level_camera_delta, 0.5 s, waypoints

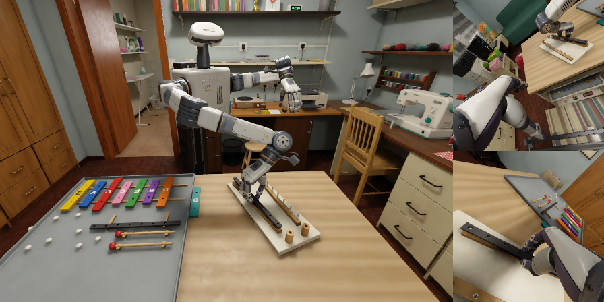R 93 478 576, 0 100 -6, -92 -2 -39, 12, tips 15 32 124, 24 58 126, 6 59 125, -10 43 56, -22 42 51. L 298 265 1008, 0 100 0, -25 0 97, 96, tips 15 12 123, 21 -106 124, 4 -106 125, -13 -107 122, -28 -104 102. Base. Camera 533, 0 45 89, 100 1 0

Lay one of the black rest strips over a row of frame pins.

R500511500500500500488t502512497i498492497m500495499r500500500l501499501 L500500500 B500500500
